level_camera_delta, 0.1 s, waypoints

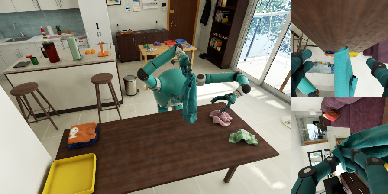R 252 419 825, 18 38 -91, -8 93 37, 0, tips 0 -3 144, 12 10 147, -12 17 145. L 526 750 906, -83 53 -17, 20 0 -98, 100, tips 0 59 146, 12 -58 146, -12 -57 147. Base. Camera 959, -3 58 82, 100 5 0

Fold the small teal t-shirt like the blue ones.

R500500500501500501500t500508496i500491496m500496499 L500500500501500498501t500500500i500500500m500500500 B500501500
